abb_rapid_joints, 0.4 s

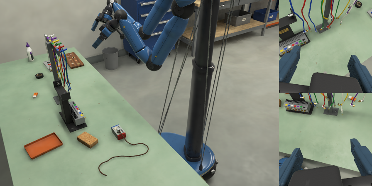R joints 31 24 107 48 -112 -54, 563 -326 402, 46 53 -71, 76 -65 1, 94. L joints -32 19 127 -13 -103 11, 538 -7 443, 67 -15 -73, -21 -98 0, 94. Torso joints 833. Base. Camera 346 1512 1056, -3 -84 -54, -100 5 -2
T_ROB_R: MoveAbsJ [31.0,23.8,107.3,48.2,-112.2,-54.0], vmax, fine, tool0;
T_ROB_R: g_MoveTo 93.8;
T_ROB_L: MoveAbsJ [-31.6,18.8,126.6,-13.4,-103.4,11.3], vmax, fine, tool0;
T_ROB_L: g_MoveTo 94.0;
Set_torso [833.2];
Set_base [0.0,0.0,0.0];

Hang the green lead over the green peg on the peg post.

Stop;
